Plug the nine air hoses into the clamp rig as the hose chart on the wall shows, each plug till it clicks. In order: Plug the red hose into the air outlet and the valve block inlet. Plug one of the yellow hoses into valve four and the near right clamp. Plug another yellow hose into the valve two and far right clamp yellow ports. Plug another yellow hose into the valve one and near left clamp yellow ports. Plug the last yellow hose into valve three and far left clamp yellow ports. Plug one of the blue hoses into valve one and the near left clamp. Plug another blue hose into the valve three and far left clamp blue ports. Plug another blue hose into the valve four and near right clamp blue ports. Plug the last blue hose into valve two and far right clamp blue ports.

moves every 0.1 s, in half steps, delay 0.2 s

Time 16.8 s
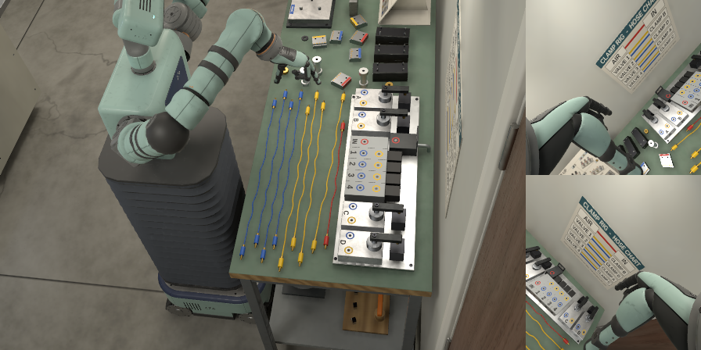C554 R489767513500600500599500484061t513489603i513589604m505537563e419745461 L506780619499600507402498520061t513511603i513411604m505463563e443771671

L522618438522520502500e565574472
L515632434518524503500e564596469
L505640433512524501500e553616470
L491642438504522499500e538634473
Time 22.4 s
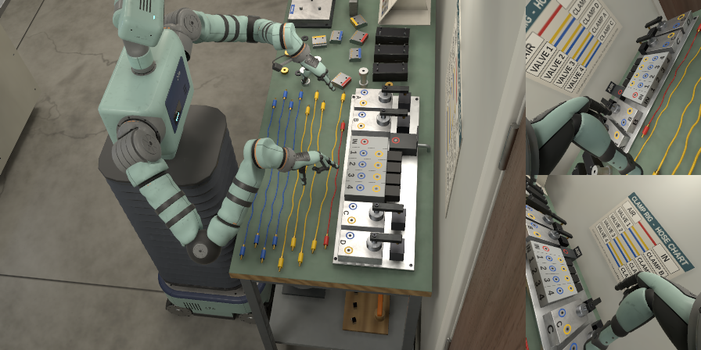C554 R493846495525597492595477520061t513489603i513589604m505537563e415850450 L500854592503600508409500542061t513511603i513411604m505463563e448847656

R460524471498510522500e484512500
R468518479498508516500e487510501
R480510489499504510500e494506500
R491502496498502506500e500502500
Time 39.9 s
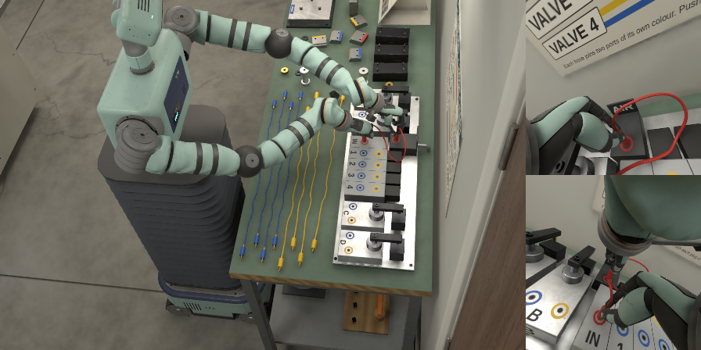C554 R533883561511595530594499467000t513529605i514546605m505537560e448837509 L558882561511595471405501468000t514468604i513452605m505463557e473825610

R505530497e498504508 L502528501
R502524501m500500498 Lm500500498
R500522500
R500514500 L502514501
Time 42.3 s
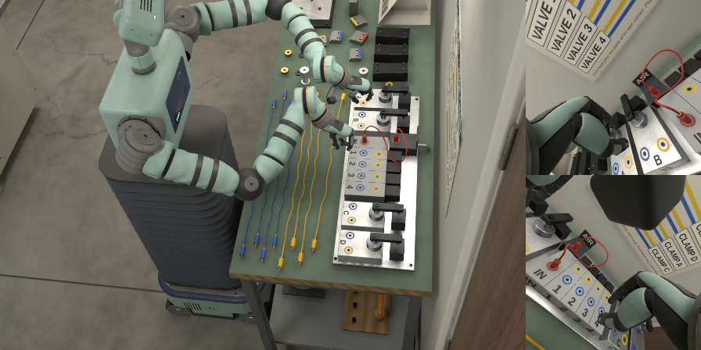C554 R512865532497598481596498472011t513523605i513556605m505536562e446841489 L529865585507598520401509493011t513477604i513444605m506463563e471810642

R449518412468496512500e469528453 L450518555536514505500
R451524409468498510500e466526448 L463524556534514505500
R456532406469500508500e465522443 L475530557530512504500
R461536405473498509500e465512437 L487534557528510503500
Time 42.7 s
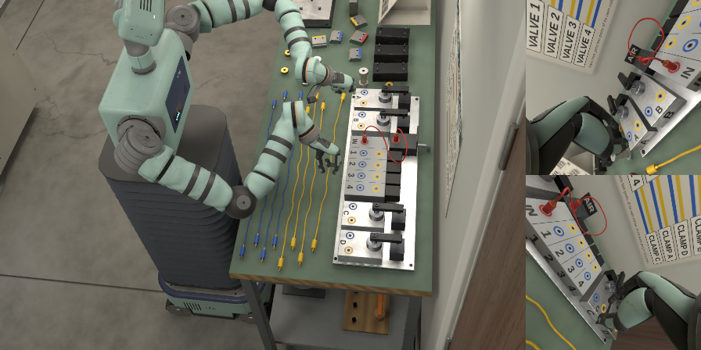C554 R501868513491590458597498475011t513523605i513556605m505536562e439847478 L519869598509590543400507506011t513477604i513444605m506463563e468809649

R465540406475498508500e464502433 L498538553526510503500
R468542407477500508500e465494435 L503540552524510502500
R472544416480500507500e470488442 L504542547520510501500
R476544427482498506500 L504544540518508501500
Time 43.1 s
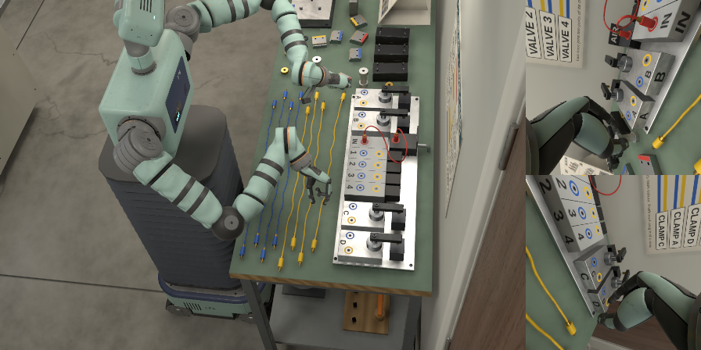C554 R493877492487580442597499477011t513523605i513556605m505536562e431848463 L519877611512580559401503515011t513477604i513444605m506463563e466812653

R479548445484498504500 L502546532515506500500
R485550461489500503500 L500550523513506499500
R492552481493500502500 L499552512508504500500
R497548495496500501500 L497548503504502501500
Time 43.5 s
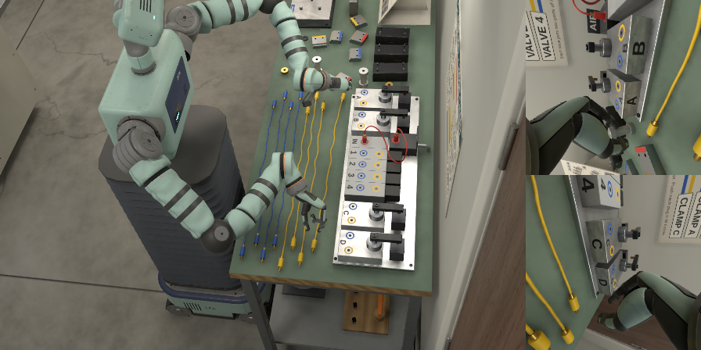C554 R489888479485572433598499478011t513523605i513556605m505536562e426847456 L520888619515572568402501521011t513477604i513444605m506463563e465817653

R498528499498500501500 L498528499
hold
R498498501
hold
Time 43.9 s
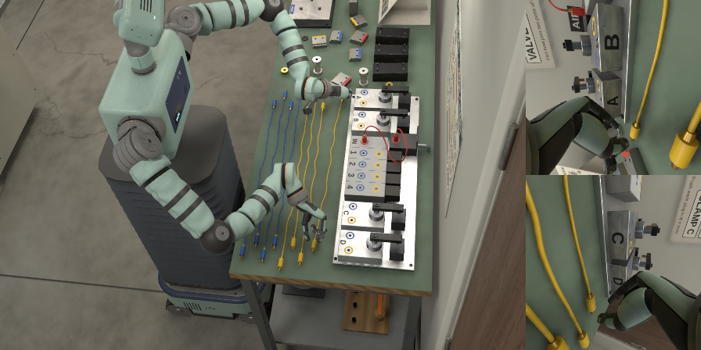C554 R489895478484571431598500478011t513523605i513556605m505536562e426848457 L520895619515571569402500521011t513477604i513444605m506463563e465822651

L498498499501502498500
R499508502500498500500 L498508501501510498500
R499518502 L495518505500516500500e496500507
R499522502501498498500 L494522507500514500500e497500505
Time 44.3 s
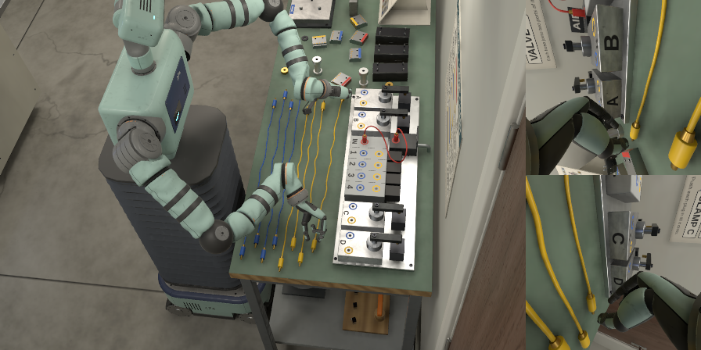C554 R489896478485571431598500479011t513523605i513556605m505536562e426848457 L520896619518570569403500524011t513477604i513444605m506463563e464822651

R498522501 L497522503500508500500
R498520501 L498520501500504500500
R498516499t500505499i500497500 L496514499t500498501i500503500
R498508499t499507499i500495500e506494502 L498508499t499496500i500505500
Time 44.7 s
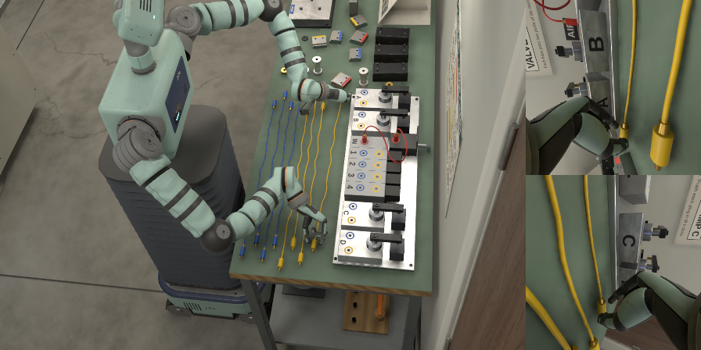C554 R489901479486571431598500479011t513523605i513556605m505536562e426849459 L520901620522570567405500531011t513477604i513444605m506463563e464823652

Re506494500 Lt500496500i501505500
R498500499t501505500i501495500 Lt501495500i501506500
Rt501501500i501494500 Lt501496500i501507500
Ri501496499 L498502501t500496500i501508499
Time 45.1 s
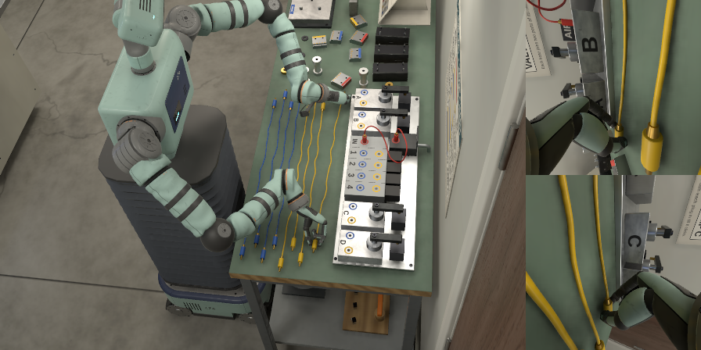C554 R489902479486571431598499479004t512528604i513553606m505536562e426849459 L520902620523570567405501532006t512474604i513447606m506463563e464824651

Rt501505498i501492497m500500499 Lt500499500i501505499
Rt501510497i502489496m500500497 Lt501494498i502508497m500500499
Rt501511496 L496500501t501490497i502512496m500500497
R497492503m500500497 L496492499t501489496i502514495
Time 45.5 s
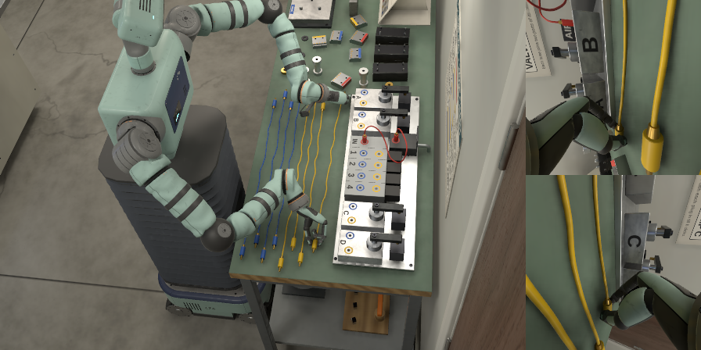C554 R489902479486571431598499479003t512528604i513551605m505536561e427849459 L520902620523570567405501532004t512472605i513449606m506463563e464824651

R497482505i502490497m500500497 L497482497m500500497
R498468506t501508498i501491497 L497468495t501490497i502512496m500500497
R498460506t501505499i501494498m500500497 L496460493t501494499i501508498
R498458506t500504499i500495498 L494458492i501506498m500500497
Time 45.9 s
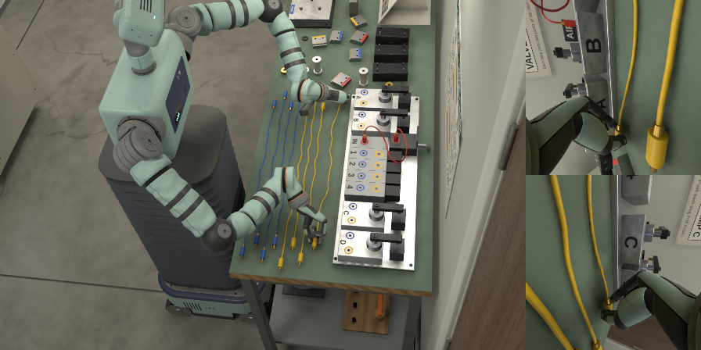C554 R489899480486571431598500480002t512529604i513551605m505537558e426849458 L520899619523570567405500532003t512472604i513451606m506463559e464822652

R498464506i501496499m500501498 L496464493e506478502
R499478504t501505499 L497478495
hold
hold
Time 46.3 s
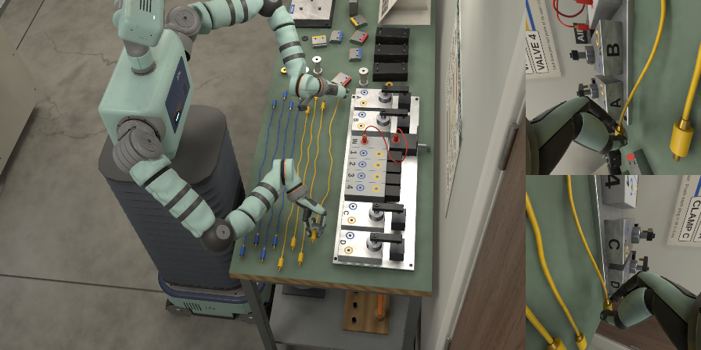C554 R489892481486571431598499479003t512528604i513551605m506537555e426849458 L519892618523570567405500532003t513473605i513450606m506463556e464818653

L498496499
hold
Rm500499501
hold
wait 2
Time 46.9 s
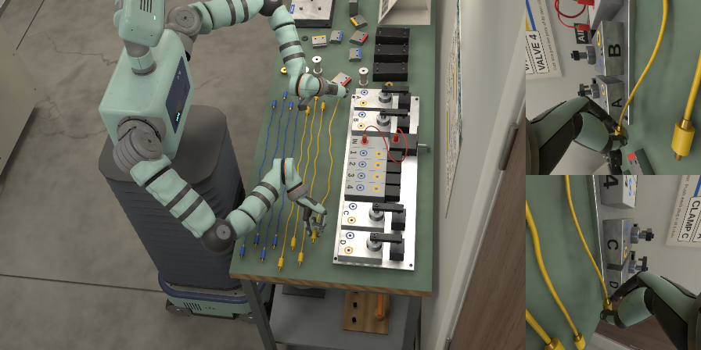C554 R489892481486571431598499479003t513528604i514551606m506537556e426849458 L519892618523570567405500532003t513473605i513450606m506463556e464818653

R504486501511500497500e504486491 L499484481489498501500
R510474503522502493500e503478482 L497472462477494502500
R512466501527504491500e497478479 L495466449468492502500
R512462501532506488500e496478476 L494462445467492502500
R512460501534506488500 L494460443466492504500
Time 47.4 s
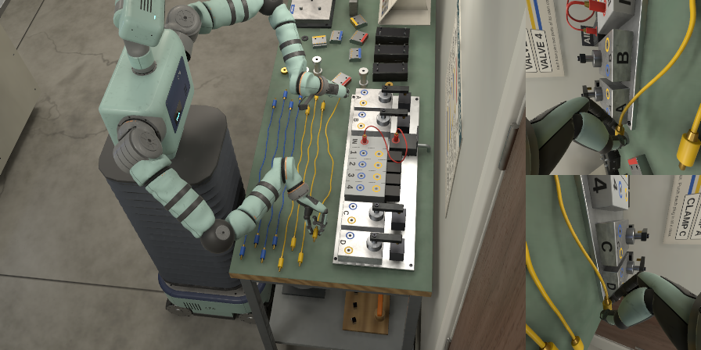C554 R491889482488578439598499478003t513529604i514551606m506537556e426845455 L519889612520578559404503529003t513473605i513450606m506463556e465816653

R514460502534504488500 L497460441464492503500
R514460502532504488500 L497460441464494503500
R514462502532506488500 L496462443464492503500t501493498
R514464502534506488500 L497464441464492503500
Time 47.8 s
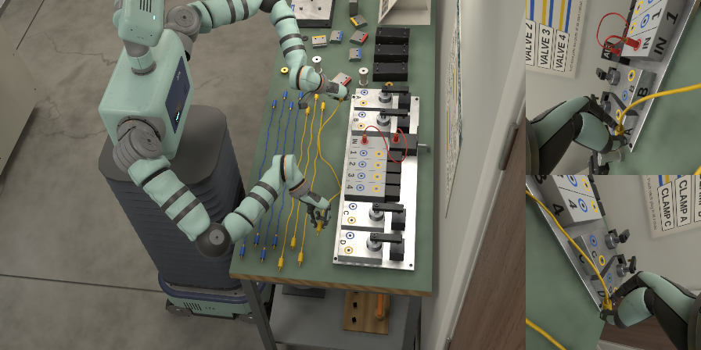C554 R495882483494592461596496474003t513529604i514551606m506537556e424841449 L518881598515591538403507522003t513473605i513450606m506463556e466813653

R514466502534504488500 L500466438464492503500
R516468502532504488500 L503468433464492503500e511498480
R516472502532504488500 L506470431464492503500t501492498i501508498
R518474503534504488500 L510474428465492501500t501491497i501509497m500500499
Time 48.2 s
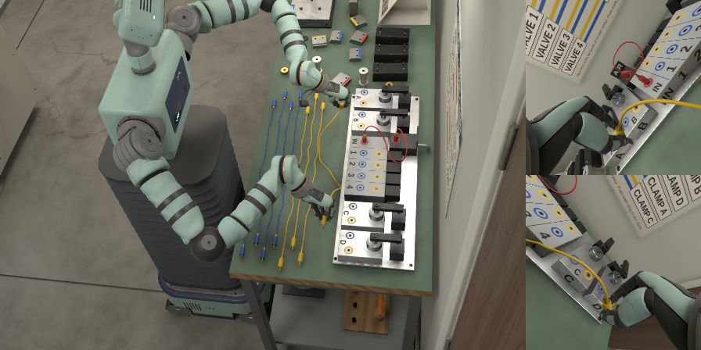C554 R499875484501599485595494469003t513529604i514551606m506537556e421839445 L518875584511599513401509513003t513472605i513450606m506463556e467813650

R518476503534504488500 L513478425465494501500t502490497i502510497m500500498
R518480503534506488500 L518480422465494501500t502488496i502511496
R520482503534506488500 L522482417464492503500t502487496i502512496m500500498
R522486504532504488500 L525486413464492503500m500499498
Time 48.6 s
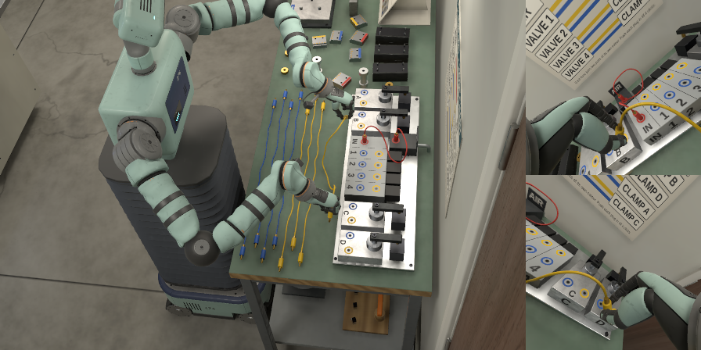C554 R503870485510599511593495464003t513529604i514551606m506537556e418839443 L520870567508599487401509505003t513472605i513451606m506463555e470816643

R521490506532504488500i500495498 L530490411465492501500t501488496e512524439
R523492506532504488500 L532494409465492501500e511524433
R524496504530504487500t501506498i501494498 L534496408467492502500
R521502506530506487500t501508497i501493498m500501499 L534504410467492500500
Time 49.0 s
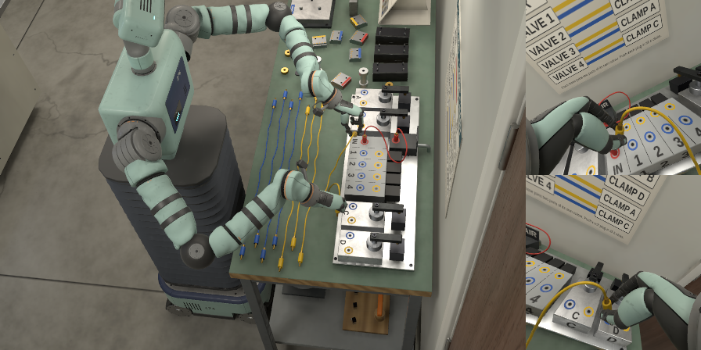C554 R509867487519592534591496460003t513528604i513551605m506537556e415841443 L527867546507592462400506497003t513472604i513451606m506462553e473821630

R521508507530506489500t501509497i501492498m500501498 L533508414467492500500
R519512507527504491500t501509497i501491497 L528514425471494501500
R513518505523502492500t501510497i502489497m500500498 L522518440475494500500
R509532504517502492500t501508497i502491497e491520512 L515532458482494499500
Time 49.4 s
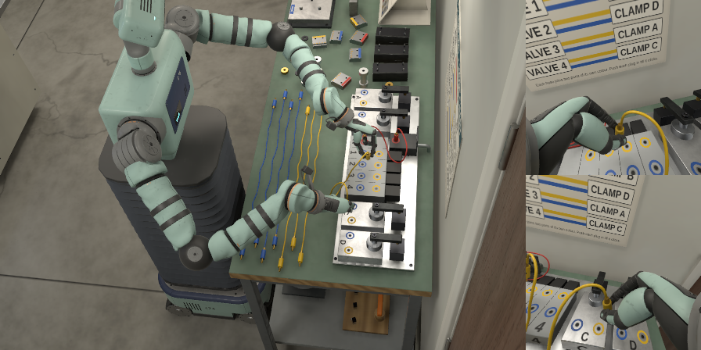C554 R514869488527580553590499456002t513529604i513551605m506538555e414846445 L534868526507581441400502490003t513472604i513450606m506462553e472828613

R503546503512502495500t500505499i501495499 L509548475486496498500
R501550504509502496500t500504499i500496499m500500501 L503552490490498497500
R499544504 L498546501494498498500
R497526503502502499500m500500502 L497528505t502490497i502510497
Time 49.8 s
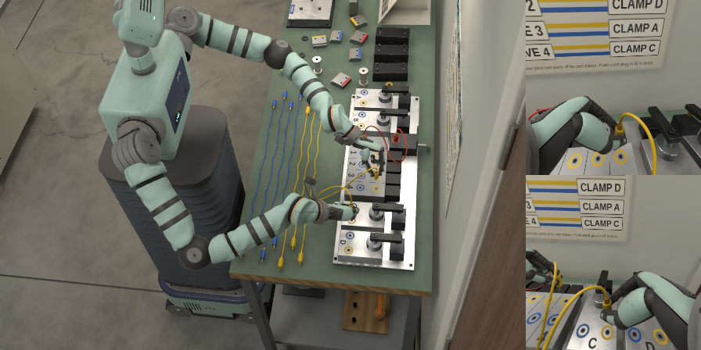C554 R517877489531572562589500455003t513529604i514551605m506537553e411851448 L538877517509572432401500487003t513472604i513450606m506462553e469834604

Rt501505499 Lt501493498i501507498
Lt501494498i501506498m500501501
Lm500501502
Lm500501503
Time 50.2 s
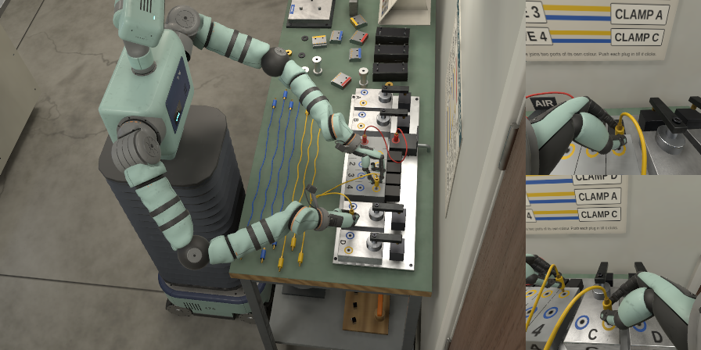C554 R517882489533570563589500454003t512528604i513551606m506537555e411853449 L538882517509571430401500486003t513472604i513450606m506462553e467836603

hold
R499496504 L499498504
R501496504
L499496504
hold
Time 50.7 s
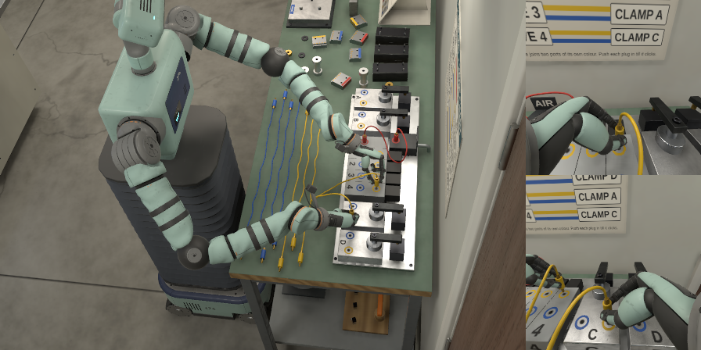C554 R517882489533570563589500454003t512529604i513551606m506537555e411853450 L538882517509571431401500486003t513472604i513450606m506463556e467836603

L497496503
hold
R496498501
R496502501 L495500503
R496504501 L493502502
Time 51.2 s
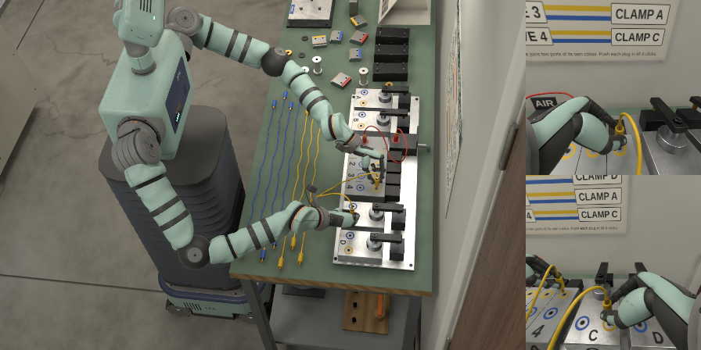C554 R517882489533570563589500454003t512529604i513551606m506537555e411853450 L538882517509571431401500486003t513472604i513450606m506463556e467836603

R495504503 L496502501
R497504503 L498502501
R499502502 L497502503
R499502502 L497504503
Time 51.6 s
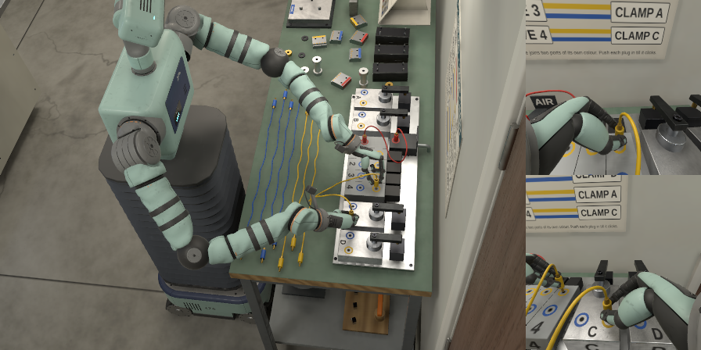C554 R516884489533570563589500454003t512529604i513551606m506537555e410854450 L537883517509571431401500487003t513472604i513450606m506463556e467837603

R498502501 L498504501e502496494
Le501494496
R498498501 L497498503
hold
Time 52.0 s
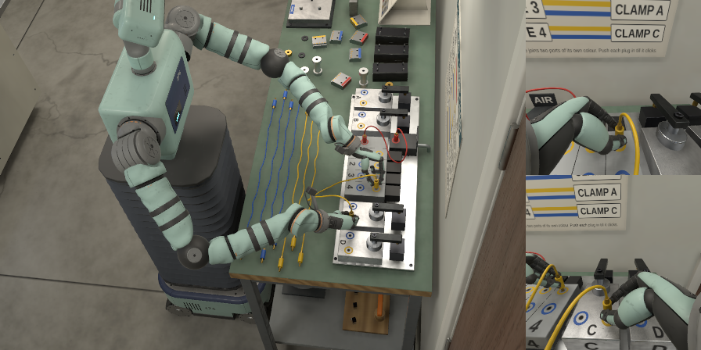C554 R516885489533570563589500454003t513529604i513551606m506537555e410854450 L537884517510571431401500486003t513472604i513450606m506463556e467837603

hold
Rt501506498i501494498m500500501 Lt502492498i501508498
Rt501510497i502490497m499500500 L499498502t502488496i502512496m500500499
R498502501t501511496m500500499 L499502502m500499498
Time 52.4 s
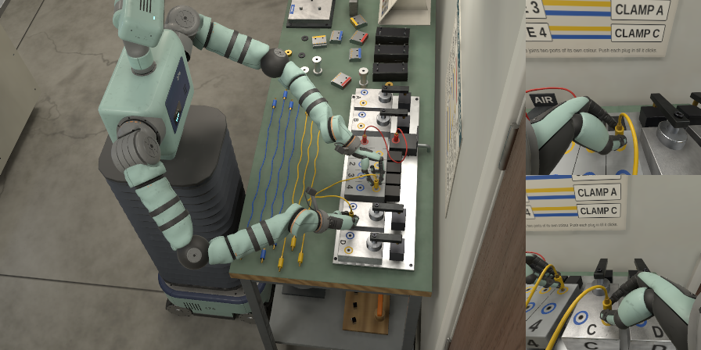C554 R516885489533570563589500454003t513529604i513551605m506537555e410854450 L537884517510571431401500486003t513472604i513450606m506463556e467837603

R498506501i502489497m500500498 L498508501
R498508501t501512496i501488496 L498510501t501487496i501514495m500499498
R499510502t501514495i502485494m500500498 L498510501500500500500t501485495i502516494
Rt501516494i502483493 Lt501483494i503518493
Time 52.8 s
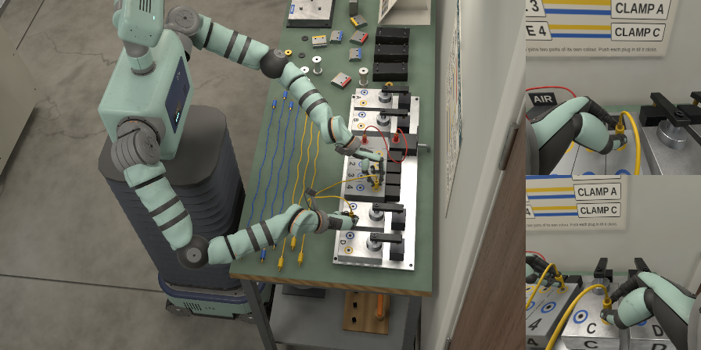C554 R516886489533570563589500454002t513530604i514551606m505537554e410854450 L537885517510571430401500486003t514471604i514450606m506462554e467837602

Rt501518493i503481492 Lt502480492i504520491
R499498502t501521491i503479491 L498498501t502478491i503523490
R498494501t502523490i504478490 L498496501t501476489i502525488
Rt501523490
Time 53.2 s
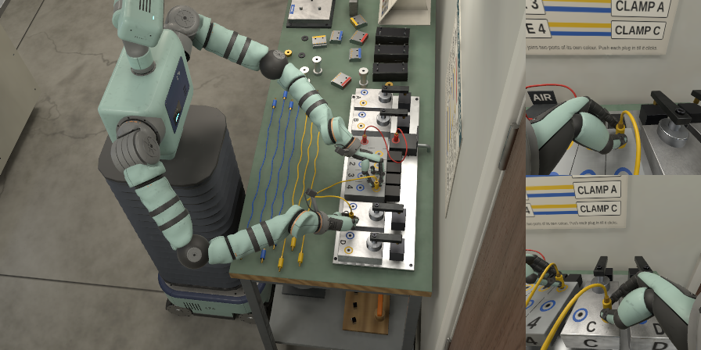C554 R516887489533570563589500454001t514530604i514550605m505537553e410855451 L537886517510571430401500486002t514471604i514451606m506462553e466837602

Rt501519492i503480492
Rt501513496i502487496
Rt501510497i502490497m500501500
R499496502t500507498i501492497 L498498501t502482493i503519492
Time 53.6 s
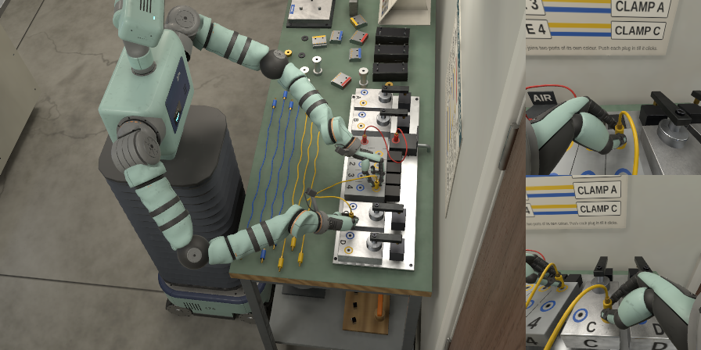C554 R516887489533570563589500454001t513530604i513551606m505537553e410854450 L538886517510571430401500486002t514470604i513451606m506462553e467837602

R499496502496500501500t500503499i500497499m499500500 L498498501504500501500t501494498i501507498
R499496502491500504500t500500499i500500499m500499500 L498496501508500500500t500501500i499500500
R501494504485500509500t500499500i500501500 L498494499516500502500i497499500
R501494504480500511500t500499500i500502500 L499494498522500504500t500502500i499498500
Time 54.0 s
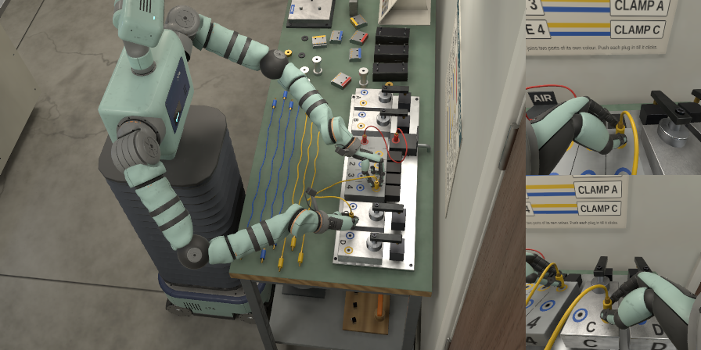C554 R516886489532573561589500454003t513529604i513552606m505538553e411854451 L538886517509573433401500486003t514472604i515449606m506462553e467836601

R500490506476500512500t500498500i500502500 L499490498528500503500t500502500i499498499
R500484506472500513500t500497500i500504500 L499484498530500504500t500505500i499494499m500500501
R500478506469500515500t500497500i500503500 L499478498532500504500t499505500i499495499m500499503
R500474506471500515500t500497500m500500504 L498474499532500504500t499503500i499497500m500500504
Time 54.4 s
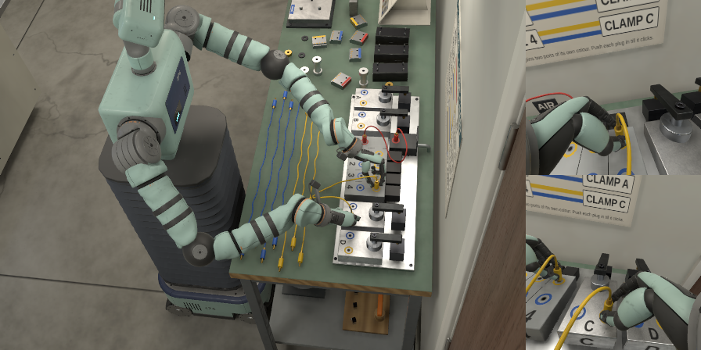C554 R517885489524585547589500454007t513526604i513554605m505537553e416852452 L538885516507585448401500486008t514475604i513447606m506462553e468831595

R500474506474500514500m500500505 L496474499530500504500m499502507
R500478506479498511500m500500505 L496478499524500504500i500501500m499502504
R499486504486498507500m500500504 L498486499514500502500m500500503
Rm500501503 L498492501m500500502
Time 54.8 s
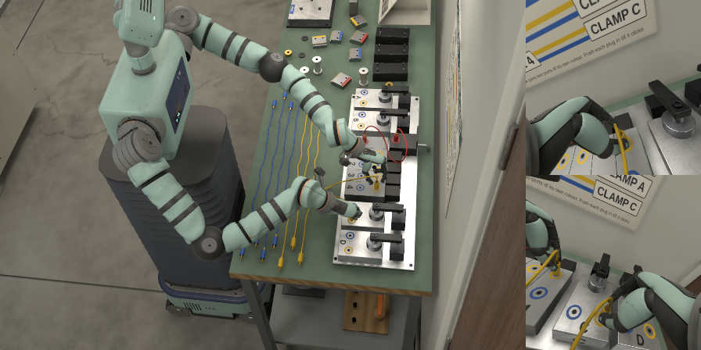C554 R517881489515594530589500454010t513524604i513556606m505537557e423847453 L538881516504594467401500487012t513478604i512443606m505464559e466825585

Rm500501503
R499496504m500500502 Lm500500502
hold
Rm500500501
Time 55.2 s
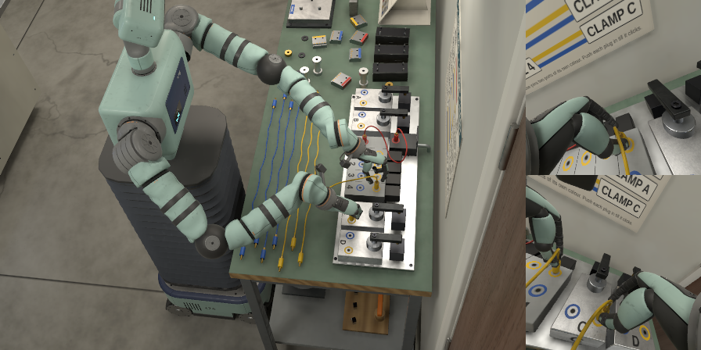C554 R517881489514595527589500454011t513524604i513556606m506537561e423847454 L538881516504595470401500487011t513478604i513444605m505464561e466824584

R498496501m500500501 L495496505
hold
hold
hold
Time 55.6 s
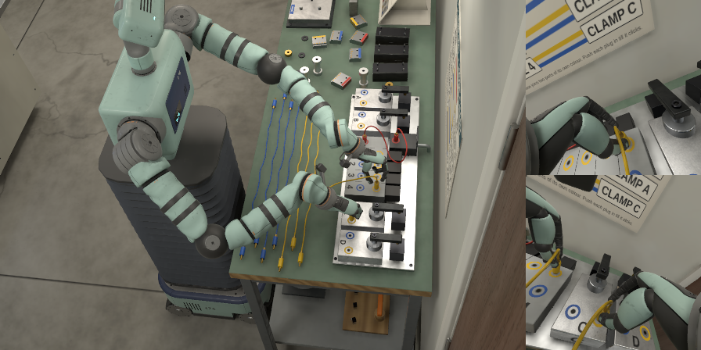C554 R517881489514595527589500454010t513524604i513556606m506537562e423847454 L538881516505595470401500487012t513478604i513444605m505463562e466824584

R499496502t500504501i500494500 Lt500496500i500505500
R501496502
Rt500504500i500494500 Lt500496500i500505500
R499498504t500506500i500494500 L497498503t500496500i501506500
Rt500504499i500496499
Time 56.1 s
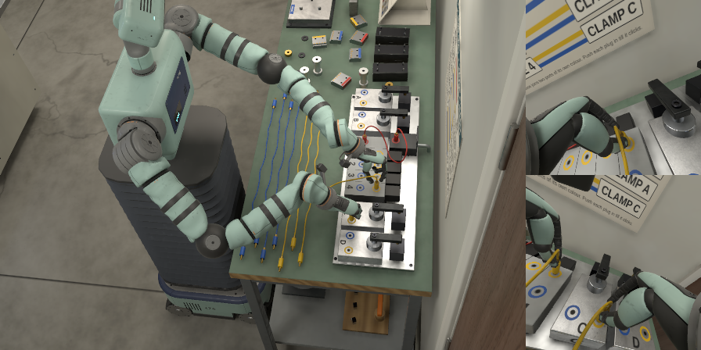C554 R517881489514595527589500454005t513527605i513551606m506537562e424847454 L538881516504595470401500487006t513474604i513448606m505463562e466824584

R498500501t501508497i502492497m500500499 L497500503t500496500
R498504501t500501500i500498500m500500501 L497504503t500496500
R498508501t500504499i501495499m500499500 L497506503t500498499i500505498
R498512501t500508498i501491497m500500498 L497512503t500495498i501508497m500500498
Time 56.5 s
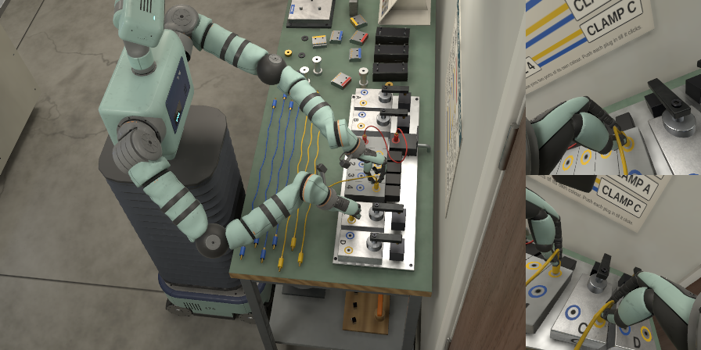C554 R517882489514595527589500454000t513531604i514547605m506537561e424847454 L538881516504595470401500487000t513471604i514452606m505463562e466825584

R498518499t500506498i501493497m500500497 L499518504m500500497
R500524500i501494498m500500497 L500522506
R502528499t500507498m500500497 L501526504i501505499m500500497
R503530497t500507498 L501528502501500502500
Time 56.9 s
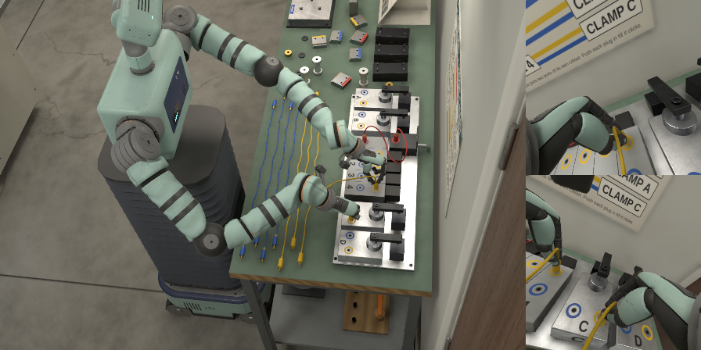C554 R517882490515595527589499454000t514530604i514545605m506537559e423848454 L538882517505595469401501487000t514472604i514455605m505463559e464825582

R503532497 L502532501
hold
R501522498 L501526498
R499514498 L500496494t500493498i501508497m500500499e505492503
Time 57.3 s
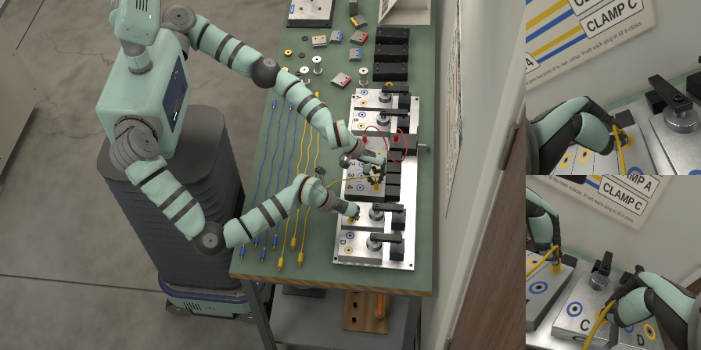C554 R517884490515595528589499455000t515531604i514545605m506537557e423848455 L538886518504595469401500487001t513472604i514453606m506463558e463826579

R496506499 L498484493t502493498i501509497m500500498e510488511
R496506499 L497486495t503491498i502510496e506492508
Li502511496m500500498
Lt503490498m500500498
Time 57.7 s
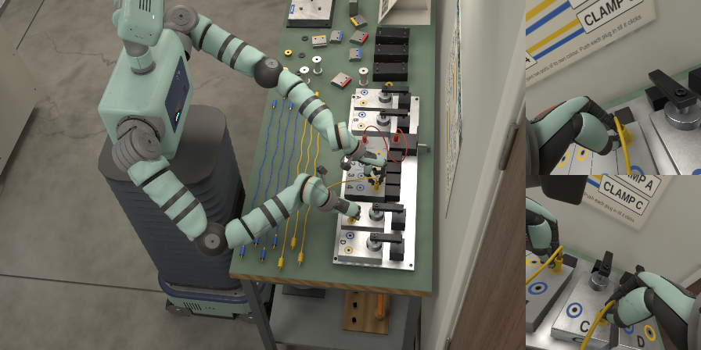C554 R518884490514595527589500455000t514530604i514544605m506537557e423848454 L538886518504595470401500486000t511470604i514454605m506463556e464825581

Lt504491497m500500498
Lt503493498i501508497
L493488494t501499499i500503499m500500501
L493486494t500502500i500499500
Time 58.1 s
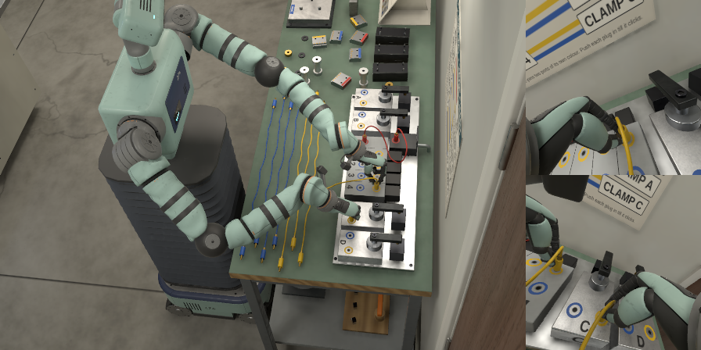C554 R517884490514595527589500454000t514530604i514545605m506537557e423848454 L538885518504595470401500487000t510468603i514455605m506463554e464825581

L493486494t500504501i500498500
L495488495t501504501i500499500
L497488497t501504500i500499499
Rt500508498i501493498m500500498 L496488499t502506500i500494499m500500501
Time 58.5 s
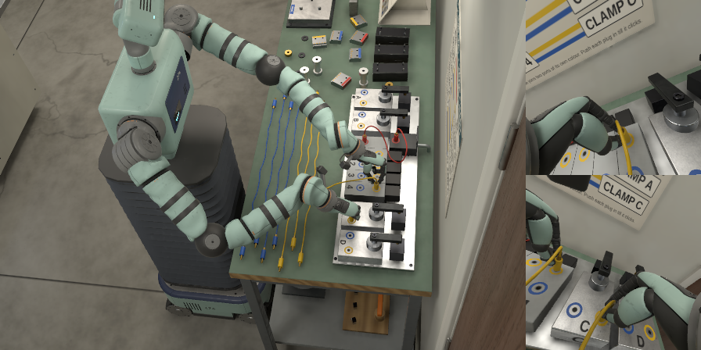C554 R517884490514595527589500454000t514530604i514545605m506537557e423848454 L538883517504595470401500487002t509471604i513451606m506463555e465824582

Rt500509497i501492497 L496486499t503507500i500492499m500501503
Rt499508498i500494498m500500498 L498484501i500492499m500501503
Lt502501500i500497500m500501503
Ri501493497 Lm500501503
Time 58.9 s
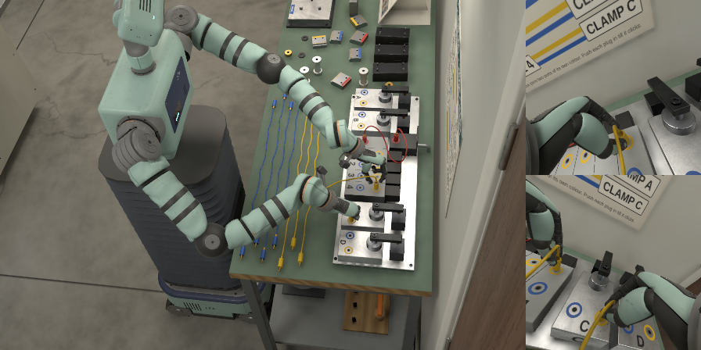C554 R517884490515595528589500454000t515530604i514545605m506537555e423848454 L537881516504595470401500487012t512478604i513444605m506464558e466823584

Ri501494497m500501498 Lm500499504
Rt500506498i501495498 Lt500499501m500500502
Rm500500499 Lm500499501
Rt499509497i501492497 Li499501500m500500501
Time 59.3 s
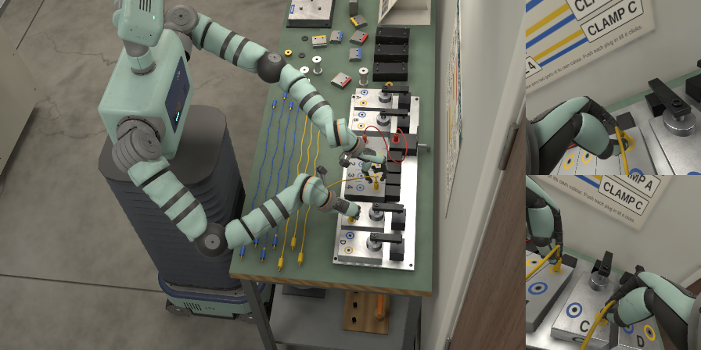C554 R517884490515595528589500455000t514530604i514545605m506538553e423848454 L537881517504595470401500487011t512477604i513443605m506464561e466823584

Rt499510497i501491497 L498498499
Rm500500499 L499498498
hold
hold
hold
